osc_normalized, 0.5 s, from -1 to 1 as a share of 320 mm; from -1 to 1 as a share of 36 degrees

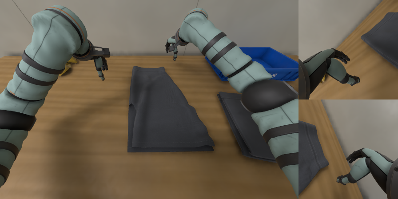R 798 -115 112, 25 -12 -96, 90 39 19, 56, tips 13 5 104, 18 74 105, 4 74 105. L 636 192 112, 0 0 -100, -99 -13 0, 56, tips 13 -5 104, 17 -73 105, 4 -74 105. Base. Head 0 28. Camera 280 1 359, 64 0 -76, 0 -100 0

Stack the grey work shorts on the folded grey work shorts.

[-0.082, 0.044, -0.028, 0.170, 0.347, 0.010, -0.39, 0.000, 0.000, 0.000, 0.000, 0.000, 0.000, 0.000, 0.000, 0.000, 0.000, 0.000, 0.000, 0.000, 0.000, 0.000, -0.39, 0.000, 0.000, 0.000, 0.000, 0.000, 0.000, 0.000, 0.000, 0.000, 0.000, 0.000, 0.000, 0.000, 0.000]
